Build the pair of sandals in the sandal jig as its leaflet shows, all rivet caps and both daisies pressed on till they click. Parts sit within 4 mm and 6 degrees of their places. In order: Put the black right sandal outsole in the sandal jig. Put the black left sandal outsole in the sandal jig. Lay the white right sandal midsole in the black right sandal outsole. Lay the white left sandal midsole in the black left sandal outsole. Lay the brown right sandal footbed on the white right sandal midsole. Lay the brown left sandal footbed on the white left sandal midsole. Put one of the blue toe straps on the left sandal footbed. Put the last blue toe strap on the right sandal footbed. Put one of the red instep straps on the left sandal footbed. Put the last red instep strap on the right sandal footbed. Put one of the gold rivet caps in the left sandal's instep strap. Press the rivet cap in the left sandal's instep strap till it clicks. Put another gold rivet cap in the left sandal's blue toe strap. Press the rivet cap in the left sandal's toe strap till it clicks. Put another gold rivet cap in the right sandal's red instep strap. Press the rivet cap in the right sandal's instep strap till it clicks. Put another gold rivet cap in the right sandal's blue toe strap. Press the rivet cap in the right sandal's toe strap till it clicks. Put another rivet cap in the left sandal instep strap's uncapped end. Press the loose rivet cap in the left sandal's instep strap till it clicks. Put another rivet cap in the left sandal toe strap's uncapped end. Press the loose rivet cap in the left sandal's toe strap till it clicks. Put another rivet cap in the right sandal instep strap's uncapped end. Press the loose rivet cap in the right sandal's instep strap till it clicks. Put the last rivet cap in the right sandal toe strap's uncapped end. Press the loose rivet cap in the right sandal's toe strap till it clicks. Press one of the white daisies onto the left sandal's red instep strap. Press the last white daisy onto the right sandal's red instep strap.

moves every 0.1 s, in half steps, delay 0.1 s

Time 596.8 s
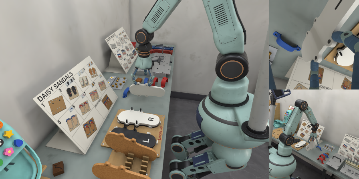C533 R513617454500600499477499403104t500408643i538522647m462523647e564488427

R494540474
R490534457
R489536454
R490544460i493498499m506498499
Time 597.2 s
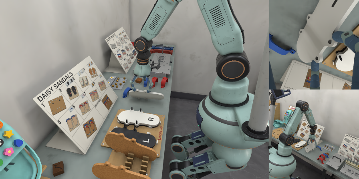C533 R511624448499600500477499403105t500408643i539523647m463525647e559491427

R490548465
R493548468
R495552472i493499499
R496550480
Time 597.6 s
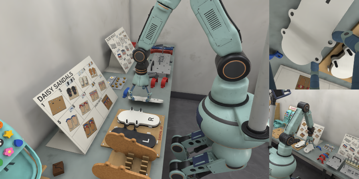C533 R509635440500600500477500403105t500408643i539522647m462524647e551495427

R496540489497500500500
R498528496496500502500
R501522498496500502500
R501522498496500502500
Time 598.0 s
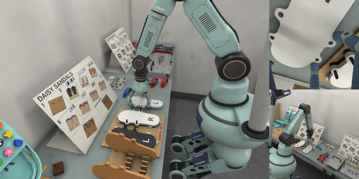C533 R509643438499600498477498403105t500408643i539522647m462523647e544501428

hold
R500504500
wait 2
Rt500513504i499500500m500499500
Rt500515504
